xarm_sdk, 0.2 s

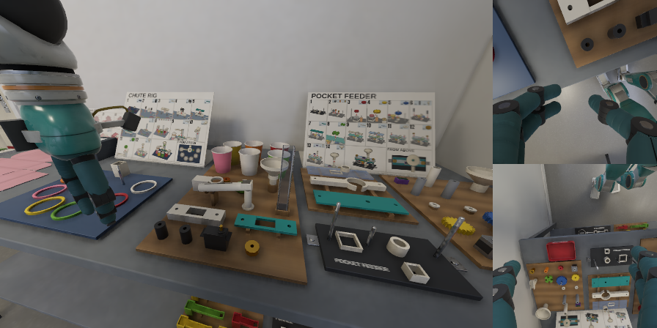R 285 -332 370, 0 0 -100, 0 100 0, 126, tips 0 -75 146, 12 74 147, -12 74 147. L 338 279 111, 0 0 -100, -39 -92 0, 32, tips 0 25 145, 12 -24 147, -12 -24 147. Base. Head 14 24. Camera 198 22 270, 89 22 -41, 24 -97 0
right.set_servo_cartesian([284.8, -331.5, 370.3, -179.8, 0.0, -180.0])
right.set_gripper_position(850)
right.move_thumb(0.0, -74.9, 145.6)
right.move_index(11.5, 73.7, 146.7)
right.move_middle(-11.5, 73.7, 146.7)
left.set_servo_cartesian([337.5, 278.8, 111.1, -179.8, 0.0, -22.7])
left.set_gripper_position(215)
left.move_thumb(0.0, 25.0, 145.3)
left.move_index(11.5, -24.1, 146.7)
left.move_middle(-11.5, -24.1, 146.7)
base.move(0.0, 0.0, 0.0)
head.move(13.8, 24.0)

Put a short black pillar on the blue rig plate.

right.set_servo_cartesian([284.6, -331.8, 370.1, -179.8, -0.1, -180.0])
right.move_index(11.5, 73.6, 146.8)
right.move_middle(-11.5, 73.6, 146.8)
left.set_servo_cartesian([337.2, 278.6, 111.2, -179.8, 0.0, -22.7])
left.set_gripper_position(219)
left.move_thumb(0.0, 25.3, 145.4)
left.move_index(11.5, -25.0, 146.4)
left.move_middle(-11.5, -25.0, 146.4)
base.move(16.6, -0.1, -4.1)
